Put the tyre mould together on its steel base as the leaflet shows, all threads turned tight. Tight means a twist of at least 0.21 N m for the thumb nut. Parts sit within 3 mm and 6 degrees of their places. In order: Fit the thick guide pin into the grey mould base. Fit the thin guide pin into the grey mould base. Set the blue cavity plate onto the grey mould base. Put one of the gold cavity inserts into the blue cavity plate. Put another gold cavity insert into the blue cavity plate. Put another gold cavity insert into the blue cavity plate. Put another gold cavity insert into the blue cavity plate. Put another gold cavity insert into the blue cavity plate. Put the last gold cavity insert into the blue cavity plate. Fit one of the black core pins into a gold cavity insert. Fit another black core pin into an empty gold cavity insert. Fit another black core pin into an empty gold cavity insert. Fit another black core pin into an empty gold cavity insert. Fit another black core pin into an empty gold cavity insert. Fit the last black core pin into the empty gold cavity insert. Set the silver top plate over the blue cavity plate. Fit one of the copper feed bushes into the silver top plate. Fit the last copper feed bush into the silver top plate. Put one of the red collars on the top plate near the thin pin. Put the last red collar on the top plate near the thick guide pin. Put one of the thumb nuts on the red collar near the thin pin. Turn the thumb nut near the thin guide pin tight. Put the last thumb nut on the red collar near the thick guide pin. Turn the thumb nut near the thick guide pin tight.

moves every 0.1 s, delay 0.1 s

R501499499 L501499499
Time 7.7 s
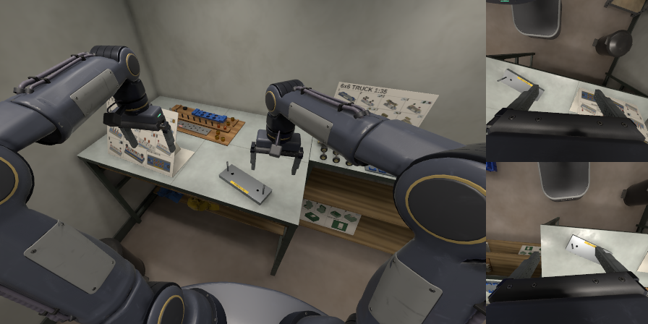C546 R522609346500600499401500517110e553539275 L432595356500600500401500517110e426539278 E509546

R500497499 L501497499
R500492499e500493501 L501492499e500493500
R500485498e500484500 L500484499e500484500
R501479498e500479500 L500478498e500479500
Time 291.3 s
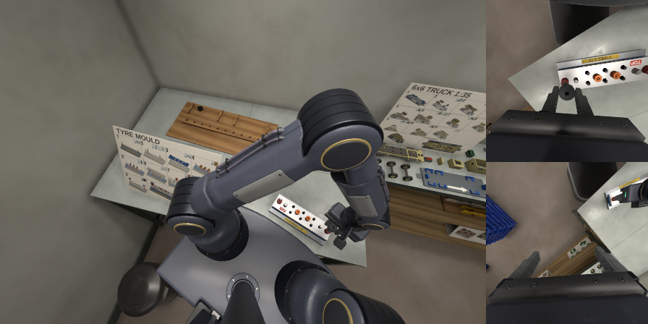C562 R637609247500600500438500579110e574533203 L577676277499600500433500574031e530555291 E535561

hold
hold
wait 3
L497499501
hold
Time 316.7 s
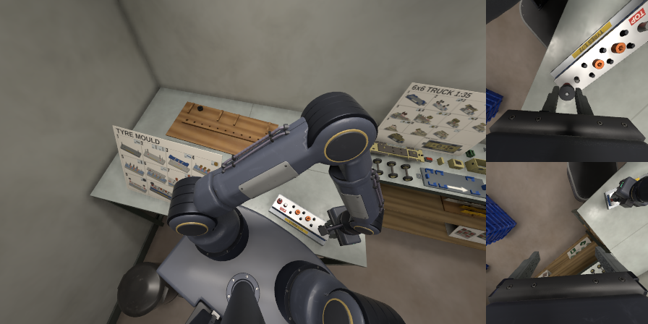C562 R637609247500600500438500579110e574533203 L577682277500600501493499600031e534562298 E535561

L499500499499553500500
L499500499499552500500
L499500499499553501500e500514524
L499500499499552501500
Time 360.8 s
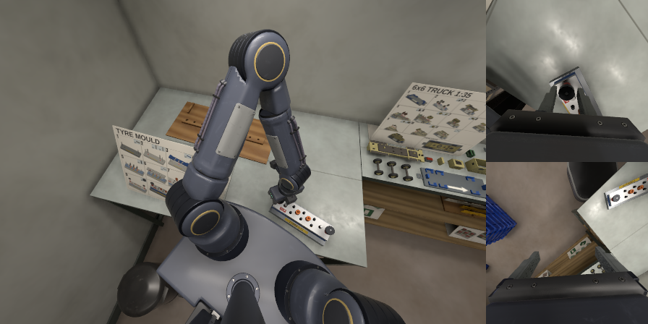C562 R638609246500600500438500579110e574533203 L535682305500600500589500546039e505556333 E535561

L499500499500449500500e507493487
L499500500500448500500
L499499500500448500500
L499499499500450500500
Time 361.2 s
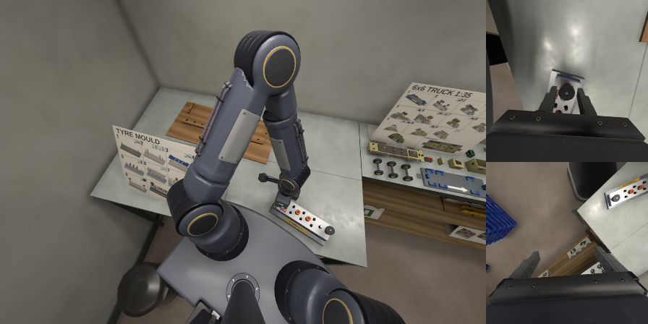C562 R638609246500600500438500579110e574533203 L535682305500600500531500595039e508553326 E535561

L498500499500449500500
L498500500500450500500
L499499500500450500500
L499499500500449500500
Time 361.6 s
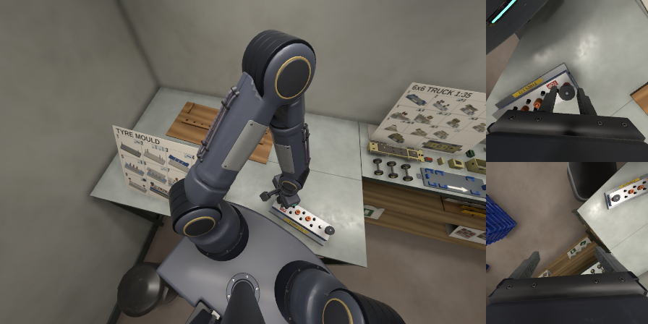C562 R638609246500600500438500579110e574533203 L535682305500600500457500590039e511550318 E535561

L499500500500448500500
L499500499500449500500
L499499499500450500500e506498487
L499499500500452500500
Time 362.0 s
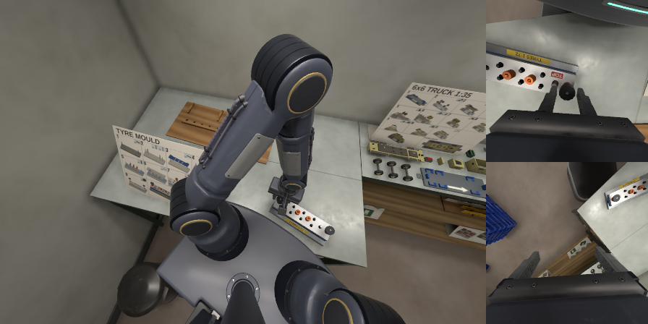C562 R638609246500600500438500579110e574533203 L535682305500600500406500534039e515548310 E535561

L498500500500469500500
L499500500500489500500
hold
hold
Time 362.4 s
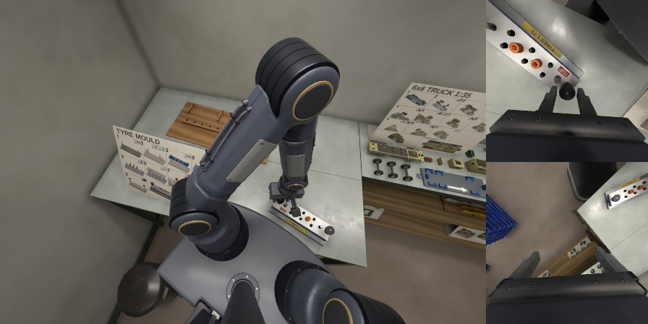C562 R638609246500600500438500579110e574533203 L535682305500600500400500496039e516547307 E535561

L498499499500501500461
hold
hold
L499500500
hold
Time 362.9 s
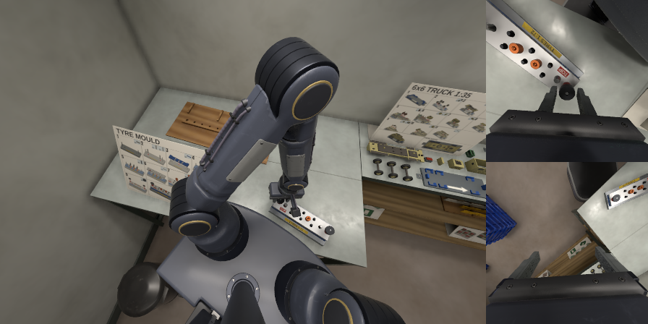C562 R638609246500600500438500579110e574533203 L535682305500600500400500497039e516547307 E535561

hold
L499500500500502499500
L499500500500520499500
L499500500500541500500
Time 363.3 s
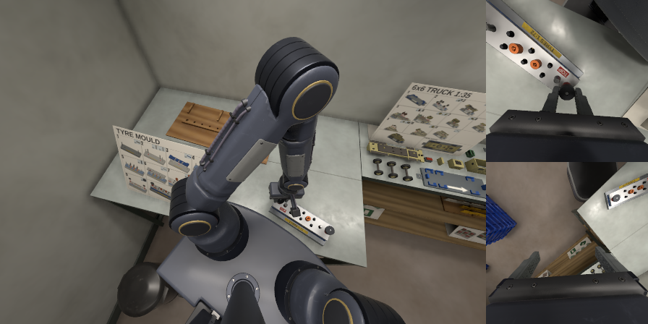C562 R638609247500600500438500579110e574533203 L535682305500600500400500498031e516547307 E535561

L499500500500552500500
L499500500500554499500e493504519
L499500500500554499500
L499500500500553500500
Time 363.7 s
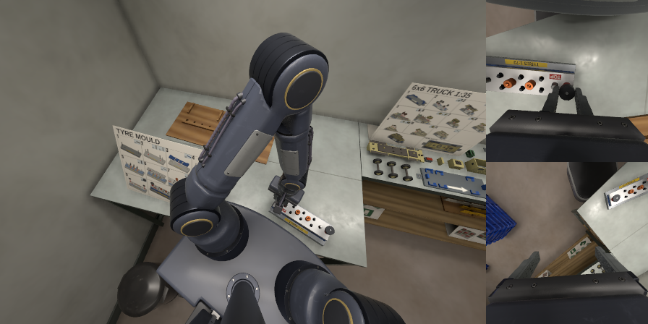C562 R638609247500600500438500579110e574533203 L535682305500600500423500564030e514548313 E535561

L499500500500553500500
L499500500500553500500
L499500500500554500500
L499500500500554500500
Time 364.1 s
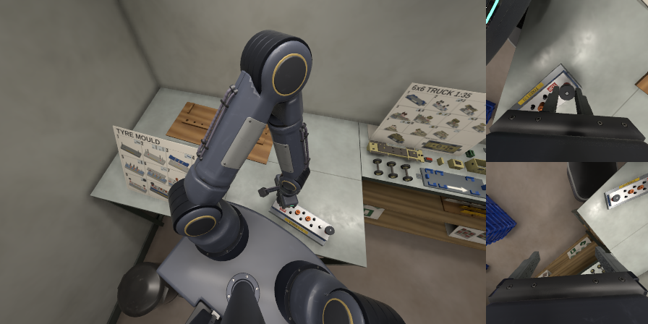C562 R638609246500600500438500579110e574533203 L535682305500600500492500600030e510551321 E535561

L499500500500554500500
L499500500500554500500e491511520
L499500500500554500500
L499500499500554500500
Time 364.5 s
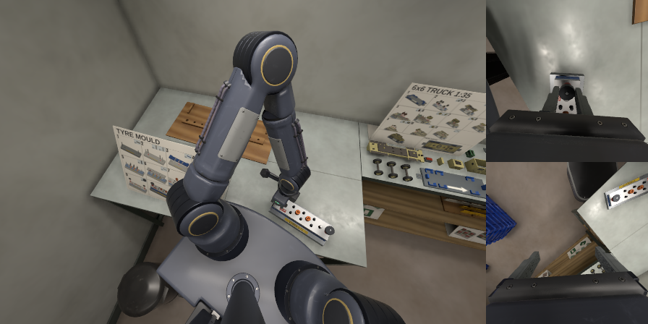C562 R638609246500600500438500579110e574533203 L535682305500600500567500574030e507555330 E535561

L499500499500553500500
L499500499499554500500
L499500499499553500500
L499500499500553500500
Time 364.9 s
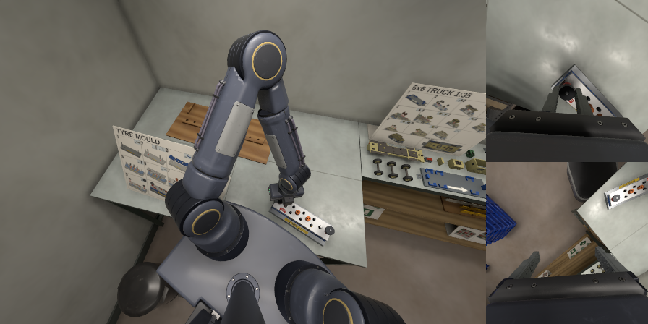C562 R638609246500600500438500579110e574533203 L535682305500600500600500502030e504558336 E535561

L499500499500555500500
L499500499500555500500
L499500500500554500500
L499500500500552500500
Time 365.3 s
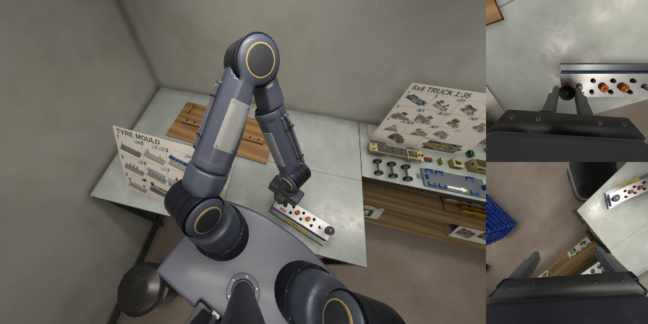C562 R638609246500600500438500579110e574533202 L535682305500600500571500429030e502562340 E535561

L499500500500535500500
L499500500500513500500
hold
hold
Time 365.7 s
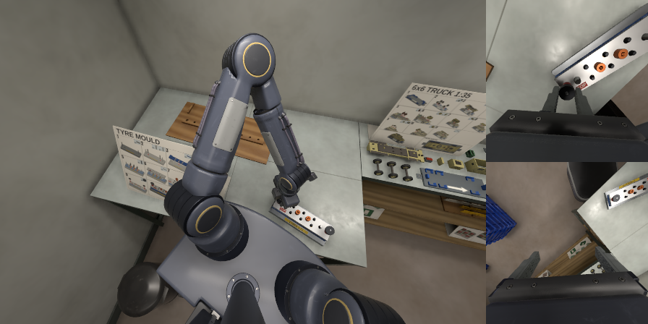C562 R638609246500600500438500579110e574533203 L535682305500600500527500404030e501564342 E535561

L499500500500500500510
L499500500500500500509
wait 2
L499500499
hold
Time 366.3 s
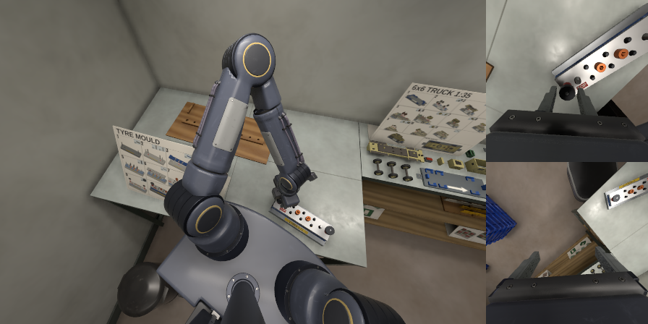C562 R638609246500600500438500579110e574533203 L535682305500600500527500404040e501564342 E535561

L499500499500490500500
L499500500500470500500e501498498
L499499500500455500500
L499499500500450500500
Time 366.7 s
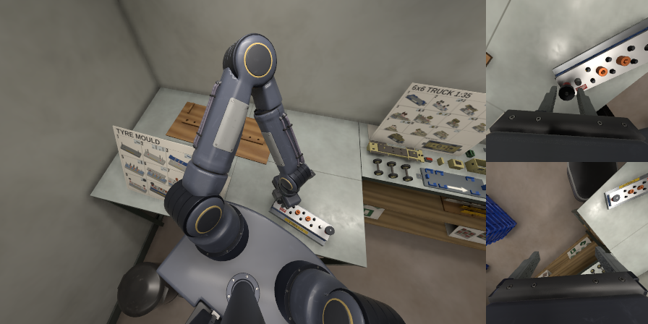C562 R638609246500600500438500579110e574533203 L535682305500600500547500412039e501563341 E535561

L499499499501449500500
L499500500501449500500e505494492
L499500499500448499500
L498500500500447500500
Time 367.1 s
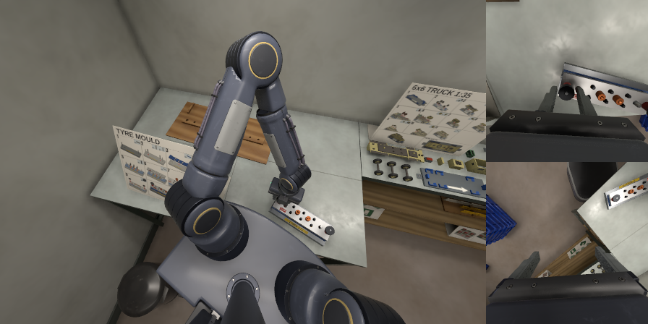C562 R638609246500600500438500579110e574533203 L535682305500600500595500467039e503560338 E535561

L499499500500448500500
L499499500500449500500
L499499499500448500500
L499500499500448500500
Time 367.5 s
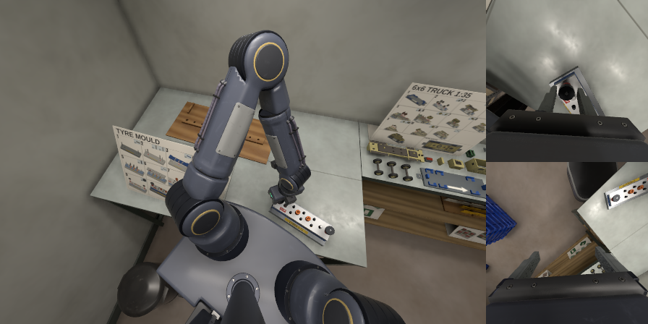C562 R638609246500600500438500579110e574533203 L535682305500600500590500543039e505557333 E535561

L499500500500448500500
L499499500500448500500
L499499499500449500500
L499500499500448500500e507493484
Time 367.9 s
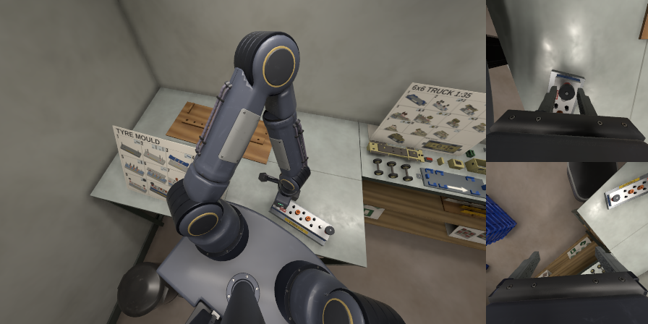C562 R638609246500600500438500579110e574533203 L535682305500600500534500594039e508553326 E535561

L499500500500448500500
L499499500500448500500
L499499500500448500500
L498500499500449500500
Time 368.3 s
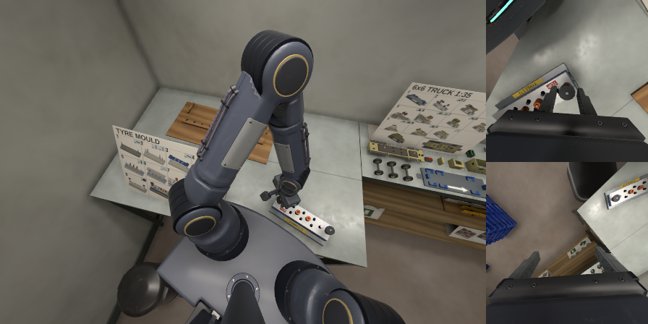C562 R638609246500600500438500579110e574533203 L535682305500600500457500590039e512550319 E535561

L499500499500449500500
L499499500500450500500
L499499500500448500500e506497486
L498500500500449500500
